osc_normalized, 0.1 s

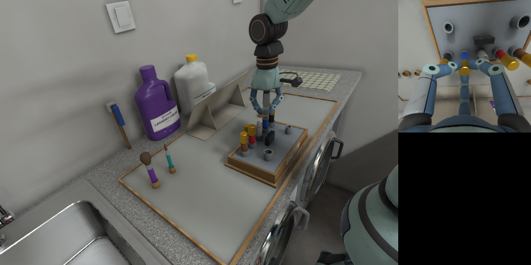R 363 -95 128, -1 0 -100, 55 83 0, 14, tips 0 -14 145, 13 8 145, -13 8 145. Base. Camera 96 469 475, 61 -58 -55, -75 -65 -15

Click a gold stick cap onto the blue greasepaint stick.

[0.000, 0.000, -0.006, 0.000, 0.000, 0.000, 0.79, 0.000, -0.018, 0.015, 0.019, 0.012, 0.024, -0.017, 0.007, 0.018, 0.000, 0.000, 0.000]
